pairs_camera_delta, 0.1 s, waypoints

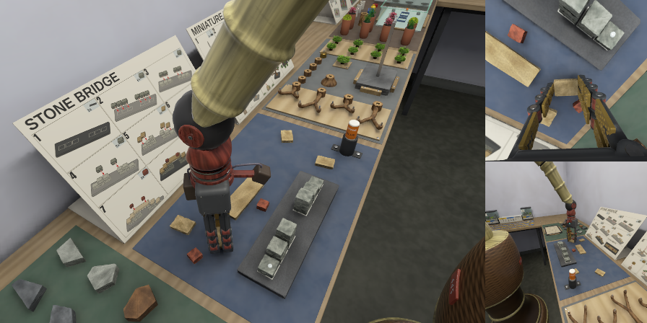R -44 142 584, 3 72 70, 9 69 -72, 45. Base. Camera 545, -4 -72 -70

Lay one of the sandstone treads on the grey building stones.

position x=+15 y=-13 z=-26 rotation rx=-0.4 ry=-8.2 rz=-8.1 grip=-6 | base forward=+0 left=+0 turn_left=+0.0
